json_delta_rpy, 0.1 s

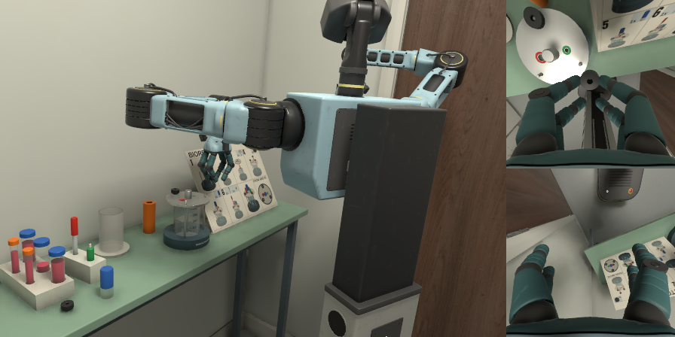R 366 -302 411, 0 0 -100, 0 100 0, 112, tips 19 -66 131, 19 66 131, -19 66 131, -19 -66 131. L 418 167 221, 0 0 -100, 20 -98 0, 22, tips 19 18 132, 19 -20 131, -19 -14 130, -19 16 130. Base. Camera -627 680 546, 82 -51 -24, -51 -86 8

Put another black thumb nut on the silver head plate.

{"left": {"position": {"x": 0.7, "y": 4.0, "z": -8.1}, "rotation": {"roll": -0.1, "pitch": 0.0, "yaw": 2.0}, "grip": 0.06}}
